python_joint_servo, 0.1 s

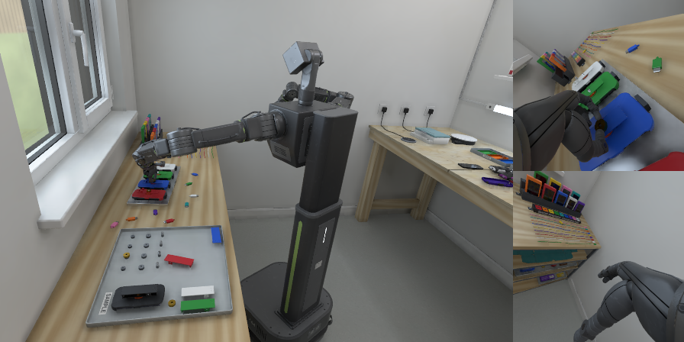R joints 101 72 -90 126 69 -75 56, 481 -266 1083, 0 -1 -100, 100 0 0, 81, tips 13 -11 103, 20 90 104, 5 89 105, -8 34 55, -18 33 50. L joints 64 73 -90 70 126 -39 -59, 510 478 845, 0 0 -100, -84 55 1, 7, tips 11 -26 90, 18 -53 93, 6 -37 60, -8 -35 54, -18 -33 49. Torso joints 739. Base. Camera -750 980 1525, 67 -62 -42, -65 -76 8
right.servo_j([1.770, 1.265, -1.577, 2.195, 1.197, -1.307, 0.974])
right.gripper.move(0.081)
right.move_thumb(0.013, -0.011, 0.103)
right.move_index(0.020, 0.090, 0.104)
right.move_middle(0.005, 0.089, 0.105)
right.move_ring(-0.008, 0.034, 0.055)
right.move_little(-0.018, 0.033, 0.050)
left.servo_j([1.121, 1.278, -1.570, 1.222, 2.206, -0.677, -1.038])
left.gripper.move(0.007)
left.move_thumb(0.011, -0.026, 0.090)
left.move_index(0.018, -0.053, 0.093)
left.move_middle(0.006, -0.037, 0.060)
left.move_ring(-0.008, -0.035, 0.054)
left.move_little(-0.018, -0.033, 0.049)
torso.move(0.739)
base.move(0.000, 0.000, 0.000)

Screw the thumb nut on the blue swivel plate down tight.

right.servo_j([1.770, 1.264, -1.577, 2.194, 1.198, -1.307, 0.974])
right.gripper.move(0.080)
left.servo_j([1.118, 1.275, -1.569, 1.216, 2.210, -0.678, -1.044])
left.gripper.move(0.000)
left.move_thumb(0.009, -0.033, 0.088)
left.move_index(0.020, -0.045, 0.089)
